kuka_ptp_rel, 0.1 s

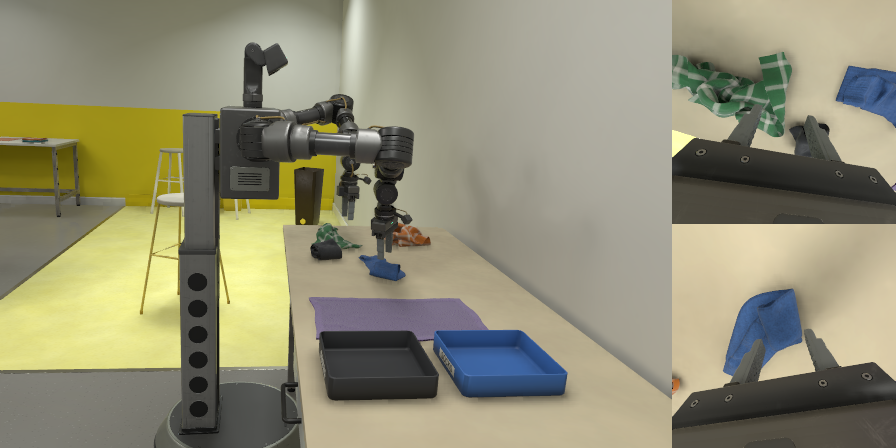R joints 92 23 -111 109 -64 -8 30, 486 -132 908, 8 11 -99, -58 -80 -14, 56. L joints 107 29 -123 127 -62 -2 13, 418 215 958, 0 0 -100, 18 -98 0, 60. Torso joints 781. Base. Camera 56 -1819 1385, 15 96 -22, 99 -14 5

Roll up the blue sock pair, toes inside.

R: PTP_REL {A1 -1.03, A2 1.70, A3 -0.02, A4 1.18, A5 1.69, A6 -2.21, A7 -1.10}
L: PTP_REL {A1 0.01, A2 -0.15, A3 0.04, A4 -0.03, A5 -0.03, A6 0.04, A7 0.13}
